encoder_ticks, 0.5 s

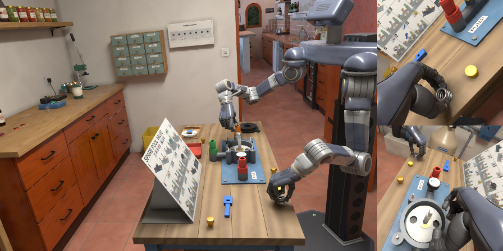R joints 51 60 -68 95 87 -84 -17, 451 -131 144, -25 14 -96, 54 84 -2, 26, tips 16 18 106, 17 75 108, 6 43 74, -10 40 66, -21 40 59. L joints 53 16 -29 101 39 -91 -50, 446 286 19, 1 0 -100, -82 57 -1, 20, tips 15 -27 124, 25 -63 125, 6 -63 125, -10 -41 58, -22 -41 53. Torso joints 566. Base. Camera 923 1073 659, -18 -92 -34, -97 23 -10
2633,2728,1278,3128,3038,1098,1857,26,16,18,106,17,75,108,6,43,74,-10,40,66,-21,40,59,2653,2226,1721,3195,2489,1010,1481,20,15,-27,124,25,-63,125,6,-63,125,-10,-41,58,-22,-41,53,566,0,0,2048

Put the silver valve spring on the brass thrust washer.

2819,2687,1288,3083,2949,1149,1907,26,16,18,106,17,75,108,6,43,74,-10,40,65,-21,40,59,2652,2227,1721,3194,2489,1011,1480,5,16,-42,120,23,-55,123,6,-56,123,-10,-43,56,-22,-42,51,566,0,0,2048
